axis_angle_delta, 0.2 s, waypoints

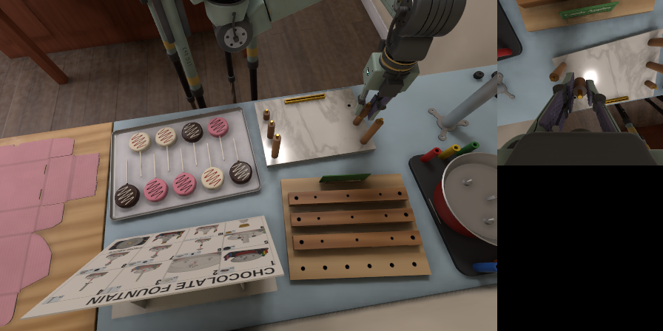R 660 135 185, 1 0 -100, -61 -79 -1, 20. Base. Camera 832 -292 694, -36 18 -92, 52 85 -4

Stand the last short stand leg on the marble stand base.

position: -4.3 4.8 -1.1; rotation: -0.18 0.98 -0.02 0.5; gripper: 0.0
base: 0.0 0.0 0.0
